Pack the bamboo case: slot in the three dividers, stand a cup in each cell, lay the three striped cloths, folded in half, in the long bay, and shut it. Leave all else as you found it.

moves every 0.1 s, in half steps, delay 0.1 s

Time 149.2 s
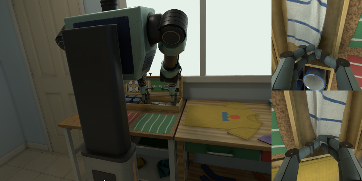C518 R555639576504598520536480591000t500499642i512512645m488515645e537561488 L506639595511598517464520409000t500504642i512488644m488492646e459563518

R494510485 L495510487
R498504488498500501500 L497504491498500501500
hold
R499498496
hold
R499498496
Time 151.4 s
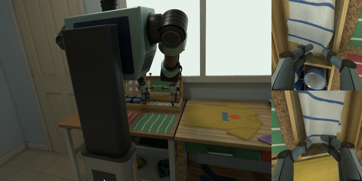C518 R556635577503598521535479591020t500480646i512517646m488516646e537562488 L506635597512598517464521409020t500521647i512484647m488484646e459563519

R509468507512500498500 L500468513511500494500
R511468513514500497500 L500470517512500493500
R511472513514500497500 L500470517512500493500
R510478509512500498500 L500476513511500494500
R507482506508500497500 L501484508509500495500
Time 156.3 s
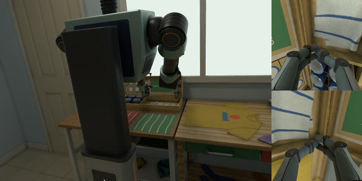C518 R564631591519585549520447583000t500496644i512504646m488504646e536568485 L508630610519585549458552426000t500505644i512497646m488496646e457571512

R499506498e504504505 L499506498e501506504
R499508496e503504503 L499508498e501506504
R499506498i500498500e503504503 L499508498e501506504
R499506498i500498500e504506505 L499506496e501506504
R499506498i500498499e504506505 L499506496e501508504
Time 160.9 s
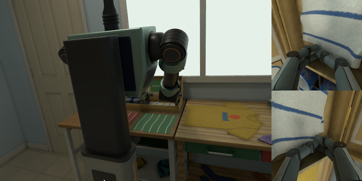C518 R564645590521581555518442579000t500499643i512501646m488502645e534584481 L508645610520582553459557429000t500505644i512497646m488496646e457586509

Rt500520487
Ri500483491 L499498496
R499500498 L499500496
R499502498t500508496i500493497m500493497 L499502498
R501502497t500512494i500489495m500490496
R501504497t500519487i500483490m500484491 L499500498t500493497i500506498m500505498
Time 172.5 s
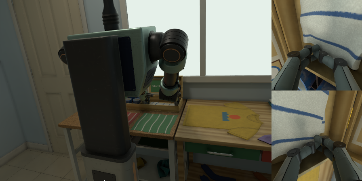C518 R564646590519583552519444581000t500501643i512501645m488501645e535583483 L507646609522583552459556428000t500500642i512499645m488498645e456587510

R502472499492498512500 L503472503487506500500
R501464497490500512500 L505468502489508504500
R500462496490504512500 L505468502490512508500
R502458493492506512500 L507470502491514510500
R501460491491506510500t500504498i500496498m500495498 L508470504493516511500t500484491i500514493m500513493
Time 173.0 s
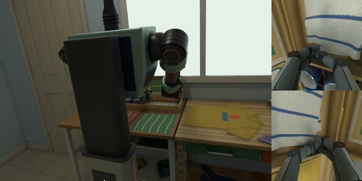C518 R564638590510589545526454585000t500501643i512500645m488501645e538580486 L509639609522589541451546426000t500500643i512499645m488498645e458582516

R502460493490506508500t500501499i500499499m500498499 L510470503493516511500t500491495i500508496m500508496
R502462495490506508500t500498500i500501500m500501500 L509472501493514511500t500497498i500503499m500503499
R500472494492504507500t500497501i500502501m500502501 L506478500495512508500t500503501i500498501m500498501
R500478494496502506500t500498500i500501500 L504484499498508505500t500503501m500498501
R500488496 L501492497499504503500t500502500i500498500
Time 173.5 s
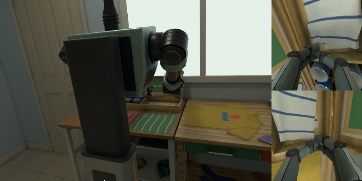C518 R564630588505593537533463587000t500497644i512503646m488504646e540577489 L511633610518593533438537431000t500503644i512498646m488497646e460576522

Ri500501500 L499494498m500499500
hold
Lt500501500
Rt500498500 L499498498
hold
Ri500502500 Lt500502500
L501500497
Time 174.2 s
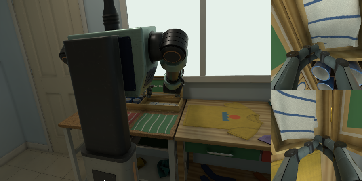C518 R564629588505593537534464587000t500496643i512502646m488504646e541577489 L511632610518593533437536431000t500504643i512497646m488496646e460576522

hold
Ri500502501 L499498498
hold
Ri500502501
Rt500498500m500501500 L497498497
L493498498 B500500498
L487498500500498500500m500501500 B500499496
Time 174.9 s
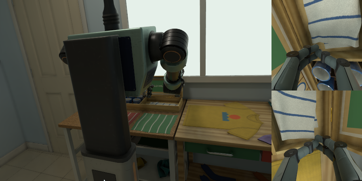C518 R565629588505593537534464587000t500496643i512503646m488504646e541577489 L511633611518593533437536431000t500505643i512497646m488496646e460576522

L483498500 B500499495
L479496501500496500500 B501498494
L474496503 B501498491
Rm500499500 L468498505500496500500 B501497489
Rt500500501 L465500504500494500500t500500501 B500497488
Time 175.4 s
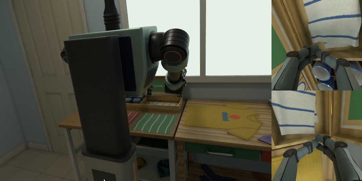C518 R570629585506593537537464586000t500495643i512504646m488504646e543577487 L511633611518593532437536431000t500505643i512497646m488497646e461578522

R499496496 L459498504500494500500 B500496487
L455496506500494500500 B501496486
Rt500501500i500499500 L451496505500494500500m500501500 B501496484
L448498509501494502500 B501496483
L446500509500492500500 B501496481
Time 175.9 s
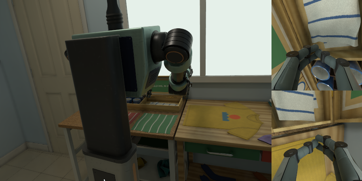C518 R581629579508593537541464583000t500495643i512505646m488504646e548577482 L511633610518593532437536431000t500505644i512496646m488496646e461582522

L441498509500492500500 B501495480
L440498510500492500500t500499500 B501495480
L438498510500490500500 B501494479
L435498509500490500500 B501494478
Rt500501500i500498499m500499499 L431498510502492499500i500501500 B501494477
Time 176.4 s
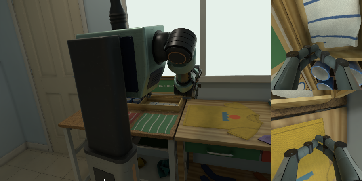C518 R594629569511593536548464580000t500495643i512504647m488504646e555577475 L511633610518593532438536431000t500505644i512496646m488496646e460586523

L431498510500492500500 B502494476
Rm500498499 L428498512500490500500 B502494476
L430498513501490502500 B501494476
Rm500498500 L429498511501490502500 B501494476
L427496510500490500500 B501494476
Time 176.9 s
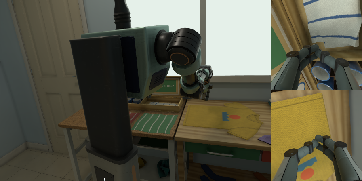C518 R610629557514593535555464575000t500495644i512504646m488504646e561577467 L511633611518593533437536431000t500505644i512496646m488496646e457589525

L429496511500490500500 B501494476
L430498513500490500500 B501494476
L433498510500490500500 B502494477
Rm500498499 L433498510500490500500 B502494478
Ri500498499 L434498512500492500500 B501495478
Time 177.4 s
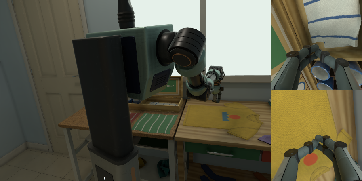C518 R623629543517593533562464570000t500495644i512504646m488504647e567577458 L511633611518593533438536431000t500505644i512496646m488496646e452589529

L438498510500492500500 B501495479
L437496508500492500500 B501495479
L441496509500492500500 B501495480
Ri500497499 L448498509500492500500 B501495481
L452498507500494500500 B501495483
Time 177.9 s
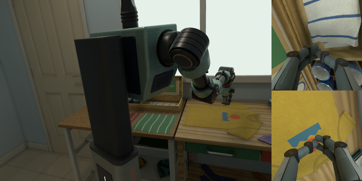C518 R633629531520593532567464565000t500495644i512504646m488503646e571577450 L511633611518593533438536431000t500505644i512496646m488496646e448587532

L453498507500494500500t500499500 B501496484
L457498505500494500500 B501497486
L462496506500494500500 B501497488
L465498504 B500497489
L472498504502496499500 B500497490
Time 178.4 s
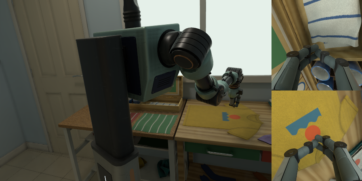C518 R640629522521593531570464561000t500495644i512503646m488503646e573577445 L511633611518593532437536431000t500504644i512496646m488496646e444583535

L477496502 B500498491
L483496500500498500500 B501499494
L485498501 B501499495
L490498502
hold
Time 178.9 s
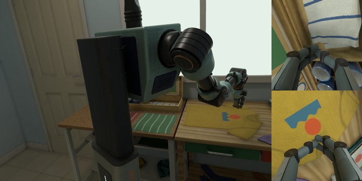C518 R643629518522593530572464560000t500495644i512503646m488503646e575577442 L511633611518593532437536431000t500504644i512496646m488496646e443581537

Rt500502500
hold
hold
hold
L501498497501506502500
L501498497499512503500t500504501i500496501m500496500
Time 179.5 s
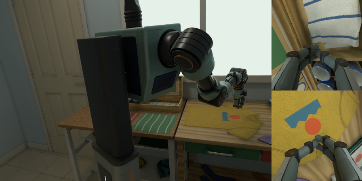C518 R643629518522593530571464560000t500496644i512504646m488504646e574577442 L511633611518593533437536432000t500504644i512496646m488496646e443581537

L504498499498518505500t500513501i500488501m500488500
L506498500496522508500t500518501i500482500m500483500
L508498499495526508500t500516500i500484500m500485500
L506498500495530508500t500509500i500490500
L506500498497530510500
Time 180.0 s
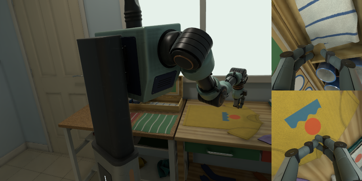C518 R643629518522593530571464560000t500496644i512504646m488504646e574577442 L513633611518595525422530445024t500521645i512480647m488481646e447580539

L508498497497530510500
L508498499496528508500
L506498500495530508500
L506500500495530510500
L508500499497530510500
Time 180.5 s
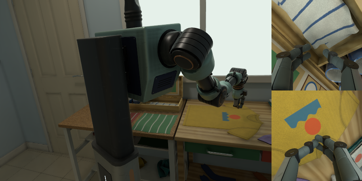C518 R643629518522593530571463560000t500496644i512504646m488504646e574577442 L515634611516597516407521469028t500523645i512478647m488478646e454580541

L508498497496528508500
L506498500496528508500
L506498500495530510500
L508500499495530510500
L508500499497530510500
